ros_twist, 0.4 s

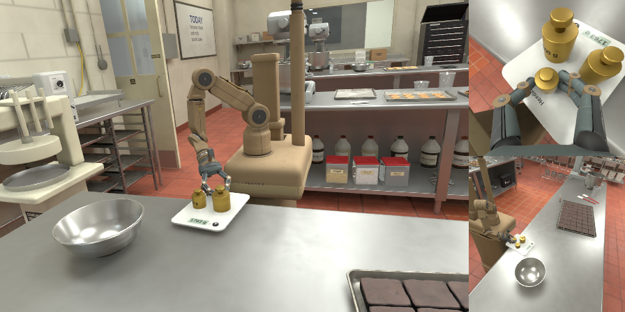R 318 -64 40, 62 54 -57, 66 -75 0, 31, tips 0 -23 122, 10 23 123, -10 22 123. Camera 1150 284 464, -89 -31 -33, -30 95 -8

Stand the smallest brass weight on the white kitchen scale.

twist: {linear: {x: -0.018, y: -0.017, z: 0.029}, angular: {x: -0.01, y: 0.01, z: 0.00}}
gripper: {position: 0.053}
thumb: {thumb_x: 0.000, thumb_y: -0.030, thumb_z: 0.000}
index: {index_x: 0.000, index_y: 0.023, index_z: 0.000}
middle: {middle_x: 0.000, middle_y: 0.023, middle_z: 0.000}
